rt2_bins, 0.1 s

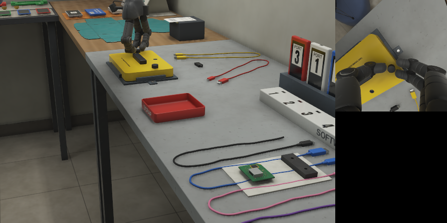R 667 -439 889, -1 0 -100, 100 9 -1, 20, tips 0 -22 159, 15 21 160, -15 21 160. Base. Camera -636 -1196 1278, 83 41 -37, 44 -90 -1

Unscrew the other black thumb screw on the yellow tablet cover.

0 128 128 128 128 128 128 222 128 128 128 128 128 128 128 128 128 128 128 128
